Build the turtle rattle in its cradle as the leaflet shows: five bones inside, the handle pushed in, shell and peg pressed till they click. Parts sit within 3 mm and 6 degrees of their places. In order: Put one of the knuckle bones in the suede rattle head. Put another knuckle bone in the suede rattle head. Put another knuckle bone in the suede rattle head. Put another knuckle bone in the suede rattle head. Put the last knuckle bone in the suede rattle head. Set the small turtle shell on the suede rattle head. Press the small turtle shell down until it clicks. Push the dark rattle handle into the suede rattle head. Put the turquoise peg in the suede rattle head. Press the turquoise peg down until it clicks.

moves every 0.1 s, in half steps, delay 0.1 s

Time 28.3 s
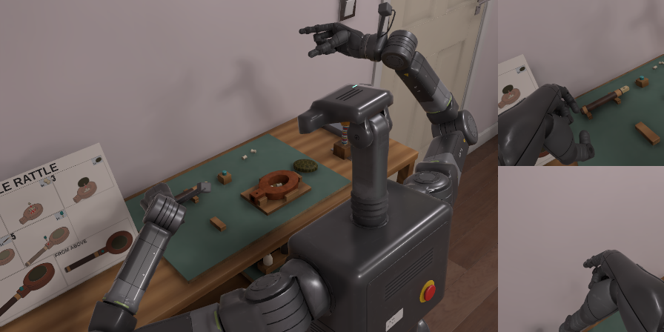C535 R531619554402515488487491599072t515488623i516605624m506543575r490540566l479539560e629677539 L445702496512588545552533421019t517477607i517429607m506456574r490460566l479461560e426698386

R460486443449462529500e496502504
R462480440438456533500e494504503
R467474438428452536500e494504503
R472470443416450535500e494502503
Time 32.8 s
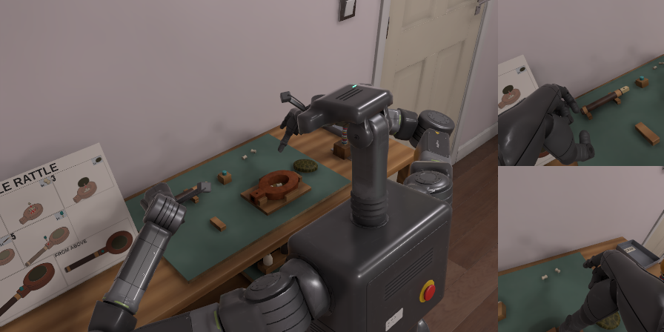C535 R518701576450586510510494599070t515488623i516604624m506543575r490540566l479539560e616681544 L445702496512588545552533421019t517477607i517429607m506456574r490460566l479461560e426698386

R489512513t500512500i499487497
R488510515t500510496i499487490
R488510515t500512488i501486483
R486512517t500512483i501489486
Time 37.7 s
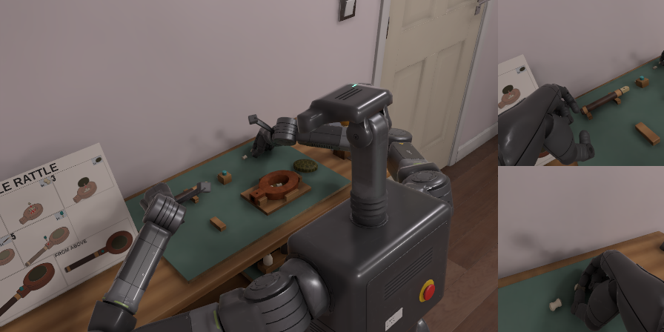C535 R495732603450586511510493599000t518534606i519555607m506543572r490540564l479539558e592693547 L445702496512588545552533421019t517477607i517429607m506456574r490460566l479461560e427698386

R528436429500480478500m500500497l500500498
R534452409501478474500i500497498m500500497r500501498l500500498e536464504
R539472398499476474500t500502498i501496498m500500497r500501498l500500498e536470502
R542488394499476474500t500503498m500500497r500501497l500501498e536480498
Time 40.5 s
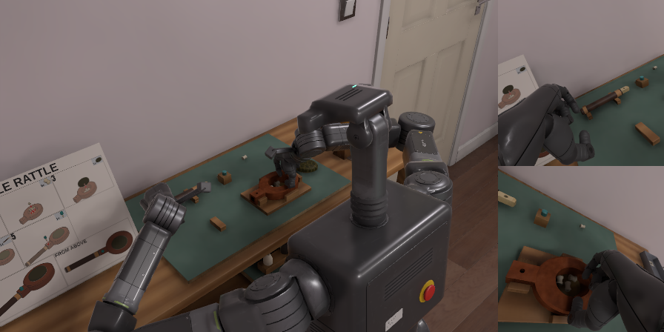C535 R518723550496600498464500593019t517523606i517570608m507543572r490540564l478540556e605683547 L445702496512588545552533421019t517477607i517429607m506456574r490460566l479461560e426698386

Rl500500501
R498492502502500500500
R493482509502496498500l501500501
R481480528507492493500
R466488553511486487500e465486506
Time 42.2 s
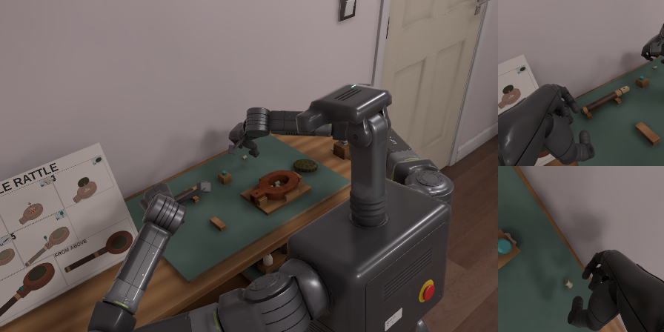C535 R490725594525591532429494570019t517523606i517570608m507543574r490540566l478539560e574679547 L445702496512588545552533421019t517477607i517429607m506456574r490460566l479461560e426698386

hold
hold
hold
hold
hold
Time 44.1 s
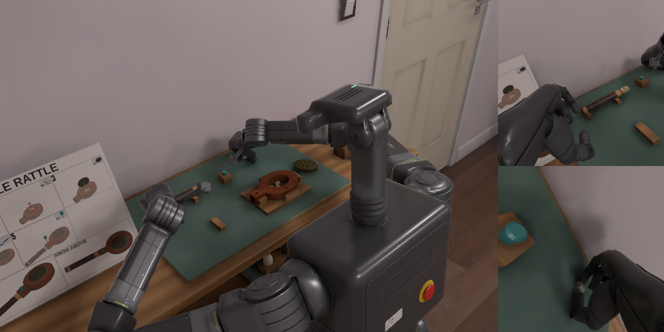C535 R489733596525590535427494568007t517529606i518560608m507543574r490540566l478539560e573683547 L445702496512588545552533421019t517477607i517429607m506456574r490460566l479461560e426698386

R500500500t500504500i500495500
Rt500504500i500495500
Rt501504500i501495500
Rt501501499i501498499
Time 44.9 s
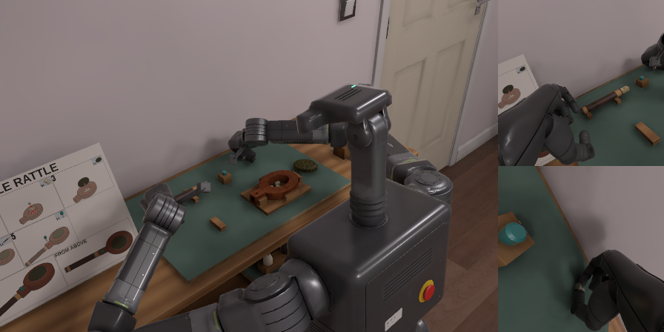C535 R489732596525590535427494568000t518534606i519555608m507543572r490540564l479539558e573683547 L445702496513588545552533421019t517477607i517429607m506456574r490460566l479461560e426698386

R522442460498476498500t500502499i501496498m500500497r500500497e543468511
R530438443498468498500m500500497l500501498e563466511
R536448431498466498500m500500497r500501498l500501498e568474507
R541468420498464496500t500503499i501495498r500501498e572486504
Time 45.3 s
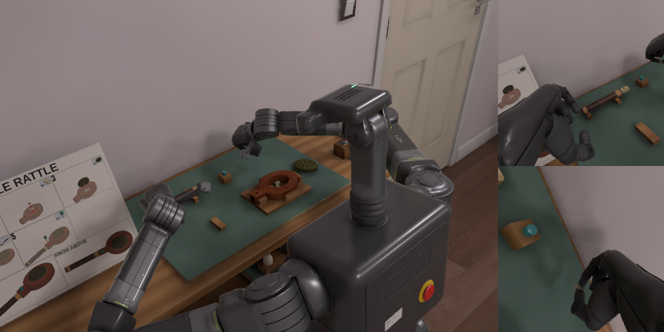C535 R493722587520590538416495554000t518534606i519555608m507543568r490540561l479540555e582678548 L445702496513588545552533421019t517477607i517429607m506456574r490460566l479461560e426698386

R544482414498464496500t500504498i501494497m500500497r500501498l500501498e572492500
R546494409496462498500r500501497l500501498e571496498
R547498407496462498500t500505497i501494496m500501498
R547500405496462496500t500506497i501493496m500501498l500501498
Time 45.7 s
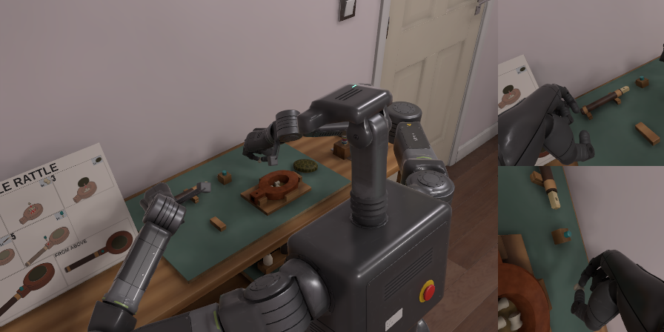C535 R501719573512590542406497535000t518534606i519555608m507543565r490541559l479541553e596676549 L445702496512588545552533421019t517477607i517429607m506456574r490460566l479461560e426698386

R546500409498464496500r499501498
R538510426498468498500
R526520447498476498500
R513518471496486498500
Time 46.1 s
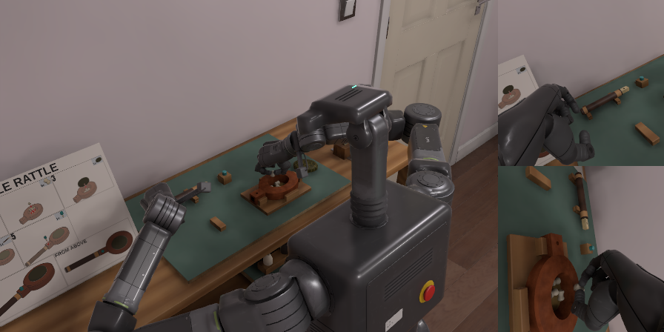C535 R510720554503590543400499508000t518534606i519555608m507544563r490542556l478542551e608676547 L445702496512588545552533421019t517477607i517429607m506456574r490460566l479461560e426698386

R505508489t500504498i501494497m500501499r500501500
Rt500503499i501496498m500500501l500499501
Rm500500502r500500502l501499502
Rm500499503
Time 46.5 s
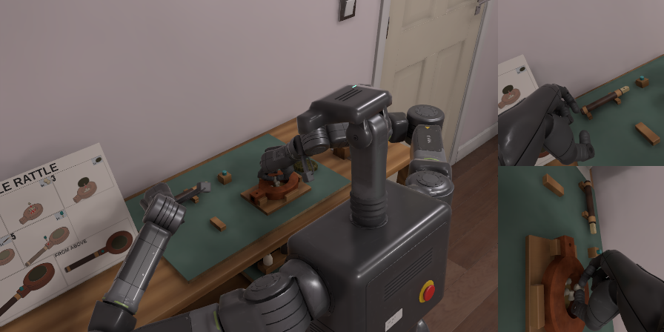C535 R510722552502591542400500504001t518534606i519555608m507545563r490543556l478542551e611677546 L445702496512588545552533421019t517477607i517429607m506456574r490460566l479461560e426698386

Rt500501499i500498499m500500501r500500501l500500501
Rt500500499i499500500m500501498r500500498l500501499
R500496500t500499500i500501500
Rt500498500i500502500m500500498
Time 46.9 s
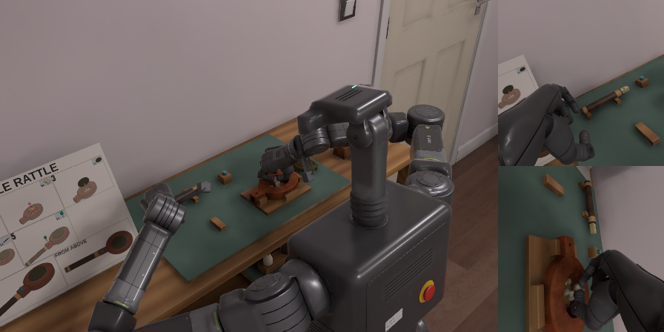C535 R511722552502591542400500504001t518534606i519555609m507545564r490542557l478542552e611677546 L445702496512588545552533421019t517477607i517429607m506456574r490460566l479461560e426698386

Rt500497500i500503499
Rt500495500i499507499m500499502r500500502l500499501
Rt499491501i498511500m500499506r500499504l500498503
Rt499487502i498515500l501498506
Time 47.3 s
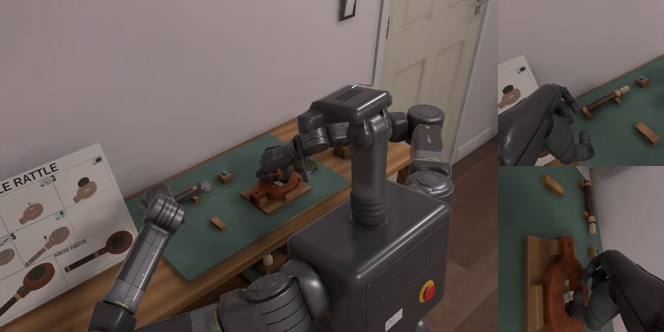C535 R510722552502591542400500504008t518530606i518560608m507544564r490542557l478542552e611677546 L445702496512588545552533421019t517477607i517429607m506456574r490460566l479461560e426698386

Rt499490502m500500506r500498506l500499504
Rt499496499m500500506l500500502
Rr500499505l500500502
Rr500500502
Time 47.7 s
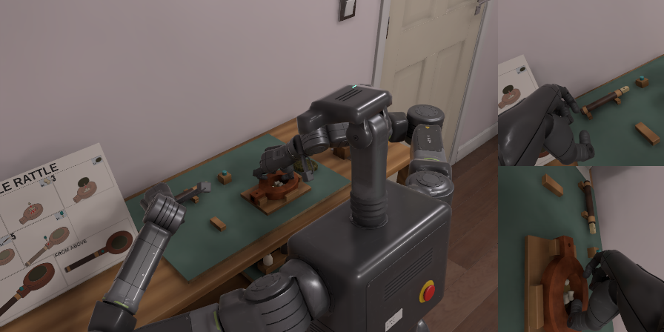C535 R510722552502591542400500504024t516519607i517573608m507544572r490540563l478540556e611677546 L445702496512588545552533421019t517477607i517429607m506456574r490460566l479461560e426698386

Rt500501500r500500502
Rl501500501
R498494500502498500500
R494488503502494502500
R477486512500488502500l500499501
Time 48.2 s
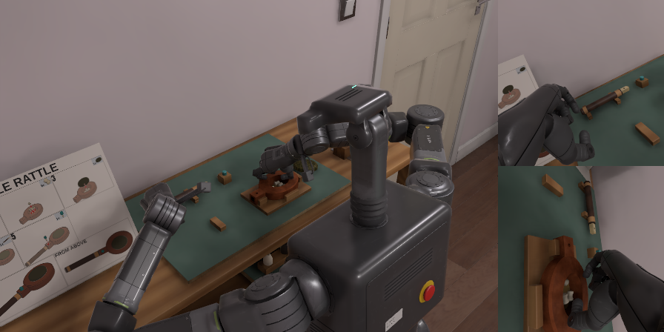C535 R510721552502591542400500503023t516520607i517574608m507544574r490540566l479540558e610677546 L445702496512588545552533421019t517477607i517429607m506456574r490460566l479461560e426698386

R453490521500478502500e471492507
R432494531500470502500e455492509
R426498534500466504500
R426498536500464504500
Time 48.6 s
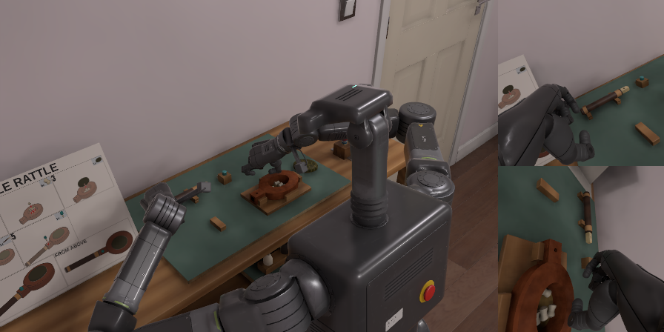C535 R499720557494591541401499487023t516520607i517574608m507544574r490540566l478539559e605676548 L445702496512588545552533421019t517477607i517429607m506456574r490460566l479461560e426698386

R426498536500464504500
R423496538500464504500
R426498536500464504500
R430506535499464506500
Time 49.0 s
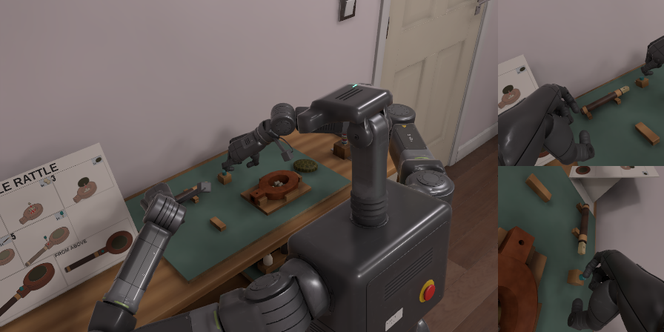C535 R485720564483591538406497466023t516520607i517574608m507544574r490540566l478539559e592677549 L445702496512588545552533421019t517477607i517429607m506456574r490460566l479461560e427698386

R438518531501466506500
R449528527502470504500
R462532520502474502500
R477526512502482502500
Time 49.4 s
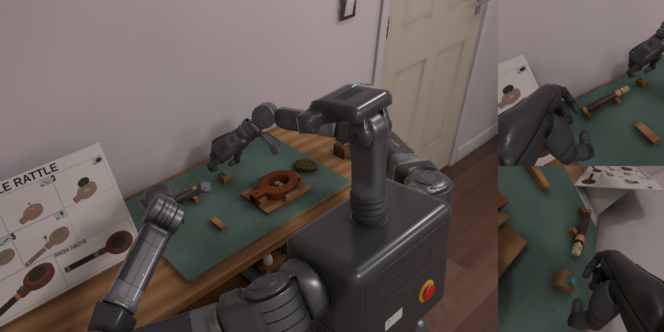C535 R470725570472591531418494443023t516520607i517574608m507544574r490540566l478539559e577683547 L445702496512588545552533421019t517477607i517429607m506456574r490460566l479461560e426698386

R491512505
hold
R502496500500500500500
hold
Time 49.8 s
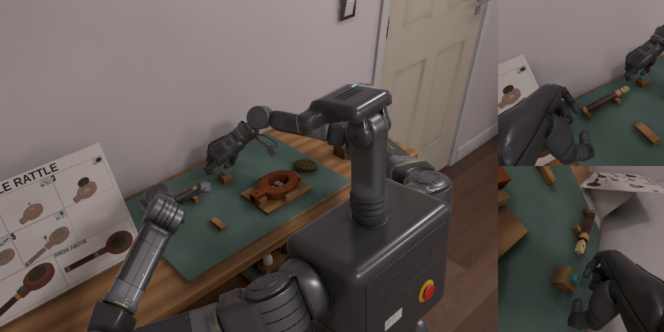C535 R468727571469590530422493438023t516520607i517574608m507544574r490540566l478539559e572686546 L445702496512588545552533421019t517477607i517429607m506456574r490460566l479461560e427698386

hold
R502510498t501503500i500497500
R502522498t501505500i500495500
R502528498i501495500
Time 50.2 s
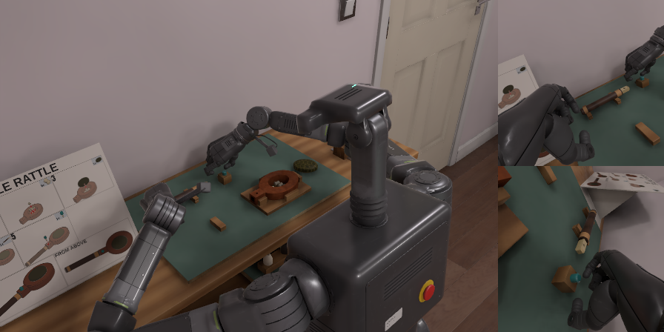C535 R468729571469590530422494438021t516522607i517572608m507544574r490540566l478539559e572686546 L445702496512588545552533421019t517477607i517429607m506456574r490460566l479461560e427698386

R502522498i501495500e496506500
R502514498t500502500i500495500
Ri500495500
R502502498t500502500i500495500
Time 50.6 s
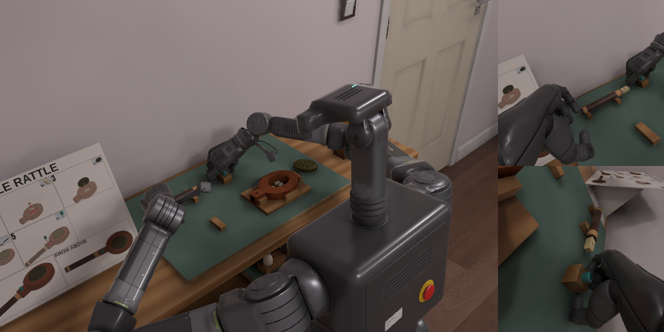C535 R468733571469590530422494438015t517526607i517567608m507544574r490540566l478539559e572688546 L445702496512588545552533421019t517477607i517429607m506456574r490460566l479461560e426698386

Rt501503500i501495500
Rt501504500i501495500
Rt501504500i501495500
Rt501505500i500495500
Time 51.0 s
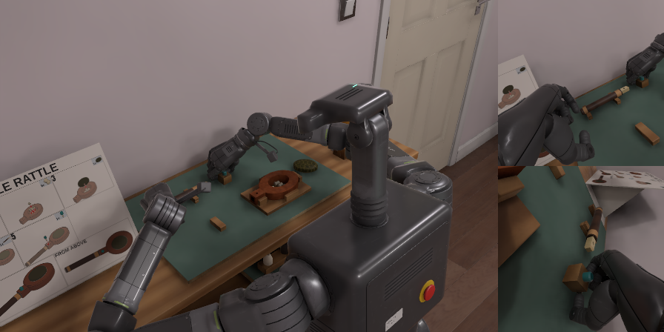C535 R468733571469590530421494438009t516528606i518560608m507544574r490540566l478539559e572688546 L445702496512588545552533421019t517477607i517429607m506456574r490460566l479461560e426698386

Rt501500499i500499499
Rt501502499i500497498r500500499l501500499
Rt501505498i501496497m500500497r500500497l501501498
R500500498t501506498i501494497l501501497
R500498498m500500497r500500497
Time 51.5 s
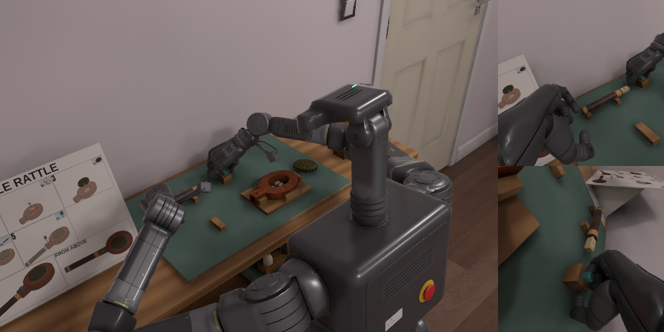C535 R468733571469590530422494438007t517529606i518559608m507544574r490540566l479539559e572688546 L445702496512588545552533421019t517477607i517429607m506456574r490460566l479461560e426698386

R498492500t501505498i501493497m500500497r500500497l500500498
R498480502t501504498m500500497r500500497l500500498
R498462502t500503498i501493497m500500497r500500497l500500498
R502448500t500501499i501495498m500500497r500500497l500501498
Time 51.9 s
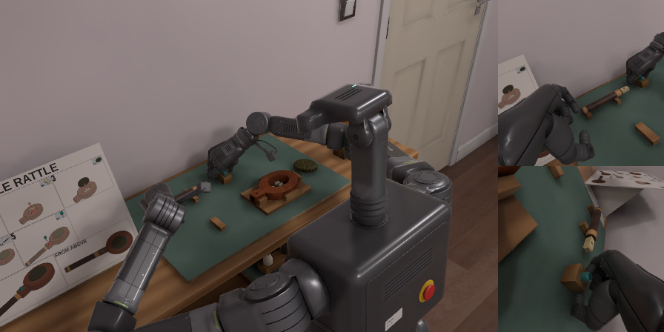C535 R468732572469590530422494438005t517532607i518559608m507544569r490540561l479540555e571688546 L445702496512588545552533421019t517477607i517429607m506456574r490460566l479461560e426698386

R506440497t500500499i501496498m500500497r500501498l500501498
R517440492500502498500
R547460479498506496500i501495498m499500500r500502500e549470513
R578482464497510494500t499501498l500500501
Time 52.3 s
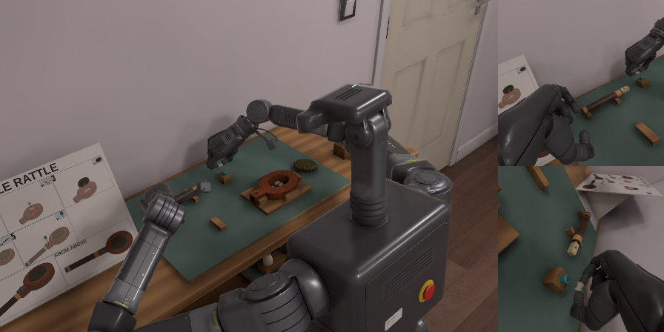C535 R468723572469590530422494438006t518531607i518559608m507544566r490540559l478541553e572683547 L445702496512588545552533421019t517477607i517429607m506456574r490460566l479461560e426698386

R599496457495512493500t499502498m500500501
R602498453495514493500
R602498455495514493500t500503498i501495497m500500499r499501499l500500499
R602498453495514491500t500504498i501494497m500501498r499501498l500501498
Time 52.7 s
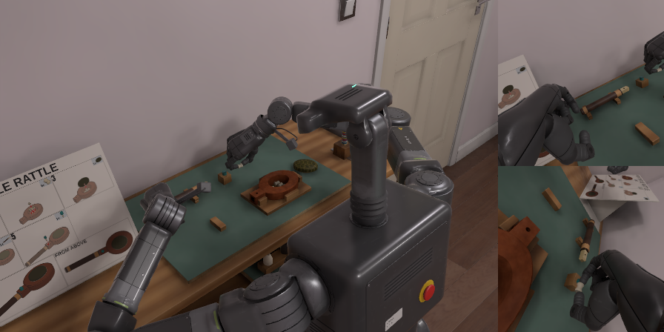C535 R486719564476592530416496445006t517531606i518559608m506544566r490542559l478541554e592679549 L446702496512588545552533421019t517477607i517429607m506456574r490460566l479461560e426698386

R602498453495514491500i501493497e598484485
R596500454497512492500t500505498i501493497m500501498r500501498e589484482
R574510466497510494500t500504497l501500499
R549522477496506496500t501505498i501494498
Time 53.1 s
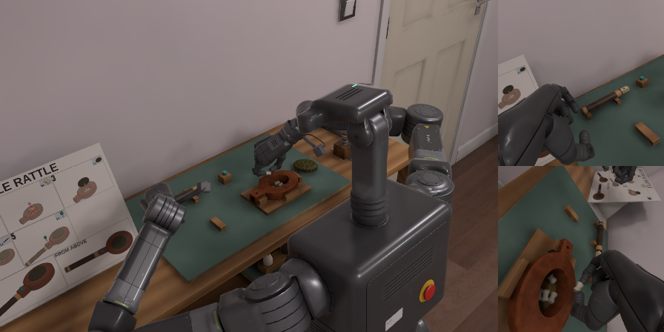C535 R504719555483594530412499453005t517532607i518558608m506545564r489543557l478542552e612676546 L445702496512588545552533421019t517477607i517429607m506456574r490460566l479461560e427698386

R523518490t501504499r500500499
Rt500499502i499501503m500498511r500497510l501497508
R500498498t500502502i500500502
Rt500503502i500500502
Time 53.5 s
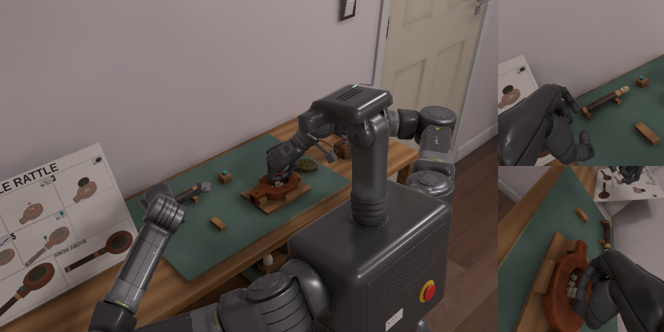C535 R513723552486595529410500457000t518537604i519551606m506544565r490542558l479541552e618677544 L445702496512588545552533421019t517477607i517429607m506456574r490460566l479461560e426698386

Rt500504501m500501503
Rt500504500
R502494500500502500500t500498500i499505500
R508482505496506500500t500492500i499511499
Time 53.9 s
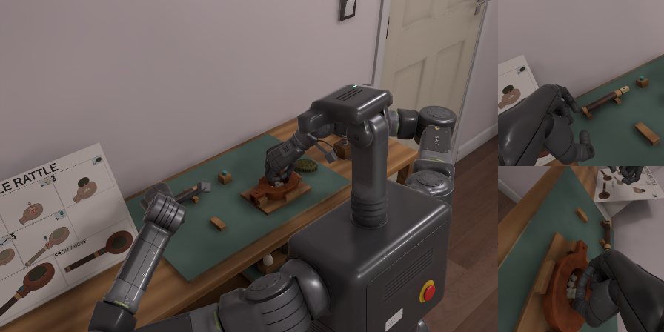C535 R513722551486595529410500456000t518539607i519552608m506543574r490540566l479539559e617677544 L445702496512588545552533421019t517477607i517429607m506456574r490460566l479461560e426698386

R515470514494514499500t500486501i498515499
R525468531488524499500t499483500i498517500
R535476544484530498500
R542486553482534498500
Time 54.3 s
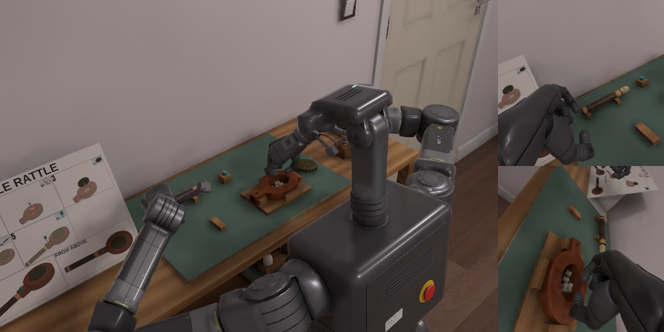C535 R516718554489596526406499465013t518527607i518567608m506544574r490540566l479539559e619676543 L445702496512588545552533421019t517477607i517429607m506456574r490460566l479461560e426698386

R546494555482534498500
R548496558482534498500
R548496558482534498500
R546498557484536496500
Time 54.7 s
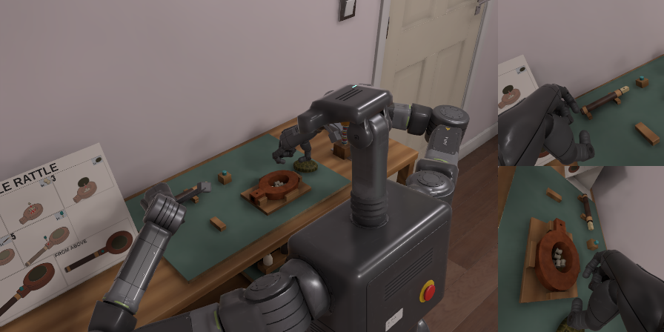C535 R525717565495599515401497488023t517521607i517573608m506544574r490540566l479539559e625676541 L445702496512588545552533421019t517477607i517429607m506456574r490460566l479461560e426698386

R546502555484534496500
R539508547484532498500
R532514538486526498500e506496497
R518510520492516499500
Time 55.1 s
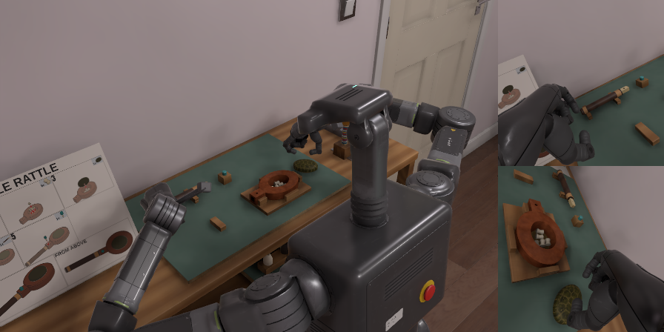C535 R534717576499600503401499512023t517521607i517573608m506544574r490540566l479539559e628676540 L445702496512588545552533421019t517477607i517429607m506456574r490460566l479461560e426698386

hold
hold
hold
R500498498
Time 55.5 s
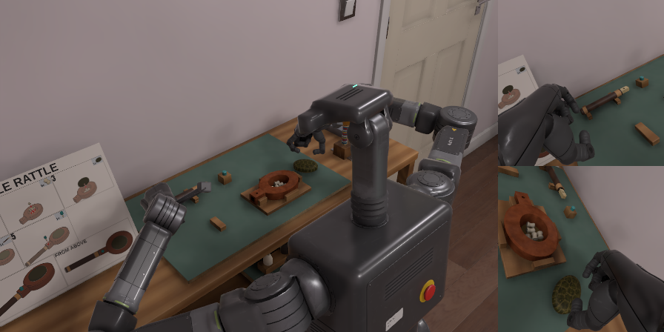C535 R536719579500600500402500520023t517521607i517573608m506544574r490540566l479539559e628675539 L446702496512588545552533421019t517477607i517429607m506456574r490460566l479461560e426698386

hold
Rt500498504i500504506m499500505
Rt501489514i501515515m499506525
Rt502477517i502526516m499531545
Rt498471512i506526509m502557544
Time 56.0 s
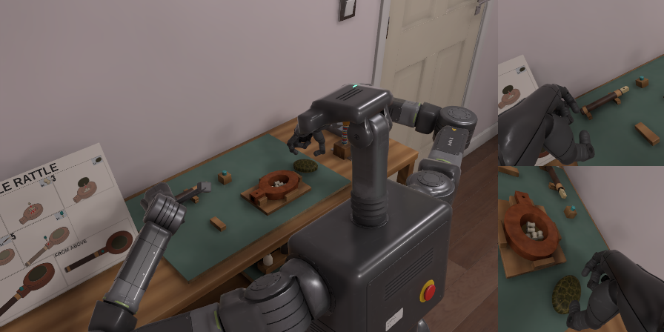C535 R536719579500600500402500519035t518514616i517585620m503544590r490540566l479539559e628675539 L446702496512588545552533421019t517477607i517429607m506456574r490460566l479461560e426698386

Rt498478504i503512502m505554528
Rt497490499i503503500m500534506
Rt499496499m499515499
hold
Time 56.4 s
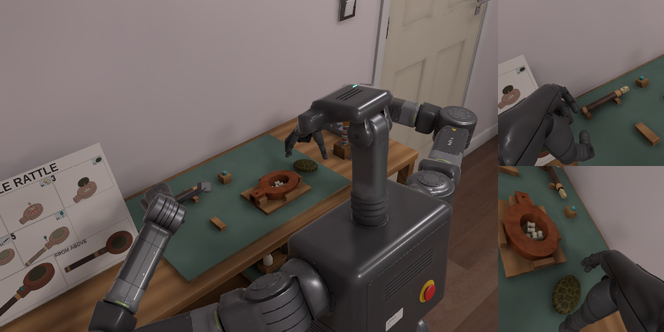C535 R536719579500600500402500519096t516489623i522605624m508599626r490540566l479539559e628675539 L446702496512588545552533421019t517477607i517429607m506456574r490460566l479461560e426698386

hold
hold
R500514498t500504501i500496501m500496500
R500532496500500498500t500503501i500495501m500498500
R502542496t500509503i500493502m500494501r500500498l500501499
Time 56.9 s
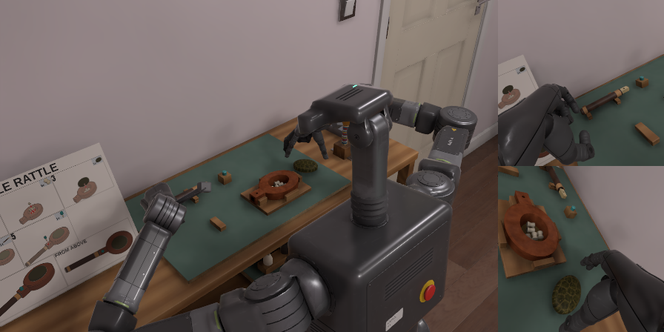C535 R536720579499600500402499519096t515488623i523605624m506605625r490540566l479539559e628676539 L446702496512588545552533421019t517477607i517429607m506456574r490460566l479461560e426698386

R500536498t500502500i500499500m500498500r501500500l500501500
R500520498502500500500t500501500r501500500
Rr500500501l500500501
hold
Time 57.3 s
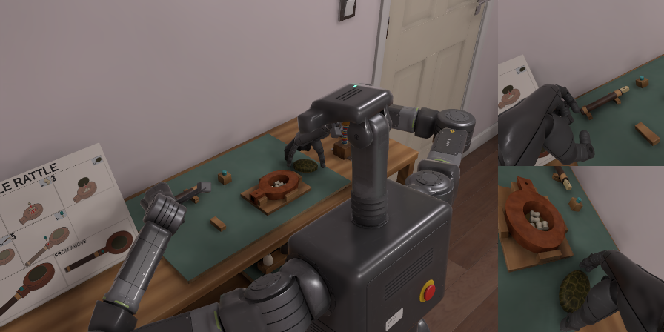C535 R536728579501600500402501519092t515494624i523600625m506601625r491540566l479540559e628678539 L446702496512588545552533421019t517477607i517429607m506456574r490460566l479461560e426698386

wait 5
Rt500506500i500494500m500495500
R498498498498498502500
Rt500506500i500494500m500495500
R500498498500500500500t500505500i500494500m500495500
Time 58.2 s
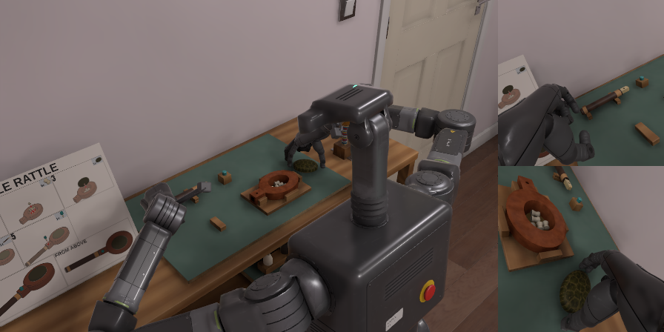C535 R537727579500600500402500519088t515495624i523598625m506599625r490540566l478539560e628678539 L446702496512588545552533421019t517477607i517429607m506456574r490460566l479461560e426698386

Rt499506500i500494500m500495500
Rt500506500i500494500m500495500
Rt500505500i500494500m500495500
Rt500501500i500499500m500495500
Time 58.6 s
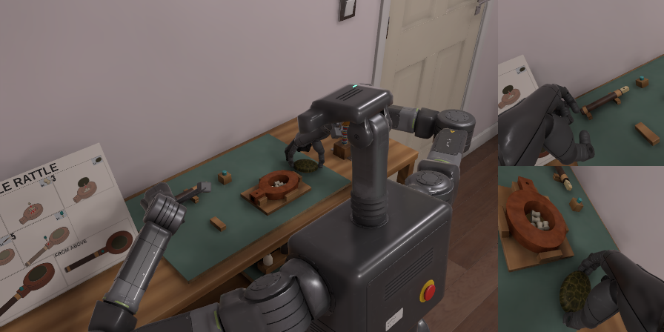C535 R536728579500600500402500519074t515502624i523590625m506593625r490540566l478539560e628678539 L445702496512588545552533421019t517477607i517429607m506456574r490460566l479461560e426698386

Rm500495500
R500496498t500505500i500497500m500499500
R500488496500498500500t500512501i500494501m500497500r500500498l500500498
R497478494500496500500t501519500i500491500m500494499r500500497l501500497
R490464485500484500500t501520499i499490500m500492499
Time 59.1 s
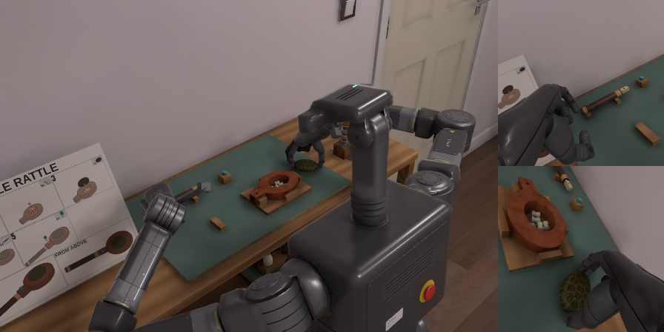C535 R536727579500600500402500518071t515503624i524589625m506589625r490540566l478539559e628677539 L446702496512588545552533421019t517477607i517429607m506456574r490460566l479461560e426698386

R481456474500472500500t501519499r500500497l501501497
R477454469500466500500i499490500m500492499r500500497
R474456465500464500500l500500498
R472464463500462500500r500500497l500500498
